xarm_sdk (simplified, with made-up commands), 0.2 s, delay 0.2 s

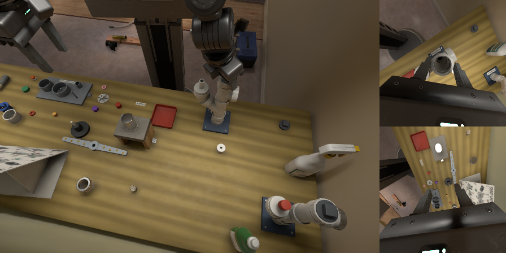R 420 -141 403, 0 0 -100, 98 -18 0, 55. L 358 270 266, -20 28 -94, 81 59 0, 55. Base. Camera 746 179 723, -45 -2 -89, -4 100 -1
right.set_servo_cartesian([419.8, -140.6, 402.6, 179.9, 0.1, 79.9])
right.set_gripper_position(429)
left.set_servo_cartesian([357.6, 270.5, 266.2, 180.0, -20.2, 126.1])
left.set_gripper_position(423)
base.move(0.0, 0.0, 0.0)

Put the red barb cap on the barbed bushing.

right.set_servo_cartesian([419.5, -140.7, 402.3, 179.9, 0.1, 79.9])
left.set_servo_cartesian([358.8, 264.7, 287.7, 180.6, -19.5, 125.7])
